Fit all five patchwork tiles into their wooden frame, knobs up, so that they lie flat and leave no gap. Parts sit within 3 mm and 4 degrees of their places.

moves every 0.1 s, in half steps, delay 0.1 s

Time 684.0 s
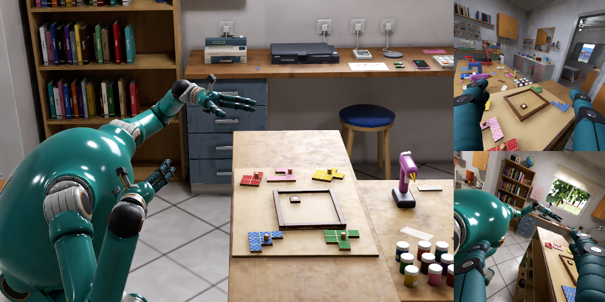C524 R444682604503508600591458501126t500425646i512574647m488574647e416748548 L503681721577507436437488423126t500575645i512426647m488426647e429721811

hold
R500496500 L500496500
R498484500e492482496 L498484500e510498496
R498470500e484464494 L498468500e514490492
R498458500500500498500e484452496 L498456500500500498500e512476492
R498448500e490446496 L498448502e510464494
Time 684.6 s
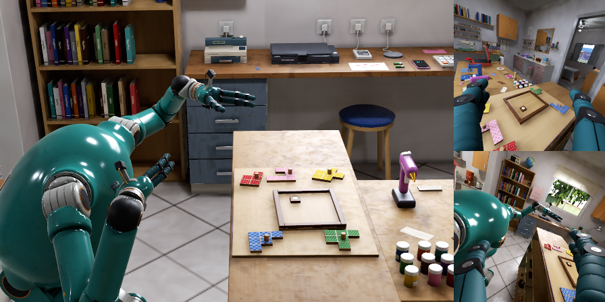C524 R443676604503508600590457501126t500425646i512574647m488574647e414741547 L503675721577507436437489423126t500575645i512426647m488426647e432718810

R498442500e494440494 L498440502e512456494
R498450502e492446498 L498448500500500500500e508458496
R498456500500500498500e492452502 L498454500e502460496
R498458500e492456504 L498456500e498464496
R498454500e492450504 L498452500500500498500e498460496
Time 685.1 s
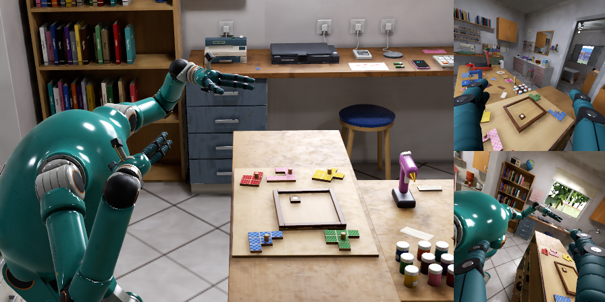C524 R443662605503508600590456501126t500425646i512574647m488574647e412726547 L502660721577506436437489423126t500575645i512426647m488426647e433707809

R500456500e488450504 L498454500e494458498
R500458500e488452506 L498458502e492458498
R500458500e488452506 L500460502e492460496
R500460500e486452508 L502462500e492460496
R502466500e482456510 L502466498e490462496
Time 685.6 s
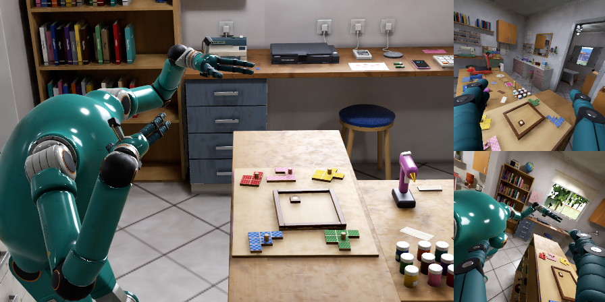C524 R442651605502507600590456501126t500425646i512574647m488574647e410716548 L502649721577505436437490423126t500575645i512426647m488426647e432698808

R504478500e478464514 L504480498500500502500e486470494
R508492498500502504500e482478510 L508496500500500504500e490484494
R508502498e490492504 L508508500500500504500e496498496
R506506498 Le502502498
hold
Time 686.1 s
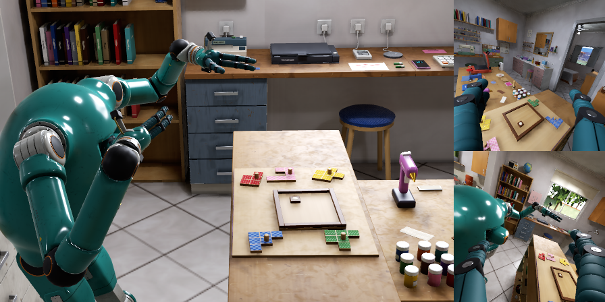C524 R444648604503507600591458501126t500425646i512574647m488574647e405708550 L503647721576507436437488423126t500575645i512426647m488426647e430692807

hold
hold
Lt500492500i500508500m500508500
L500496500t500488500i500512500m500512500
Lt500489500i500511500m500511500
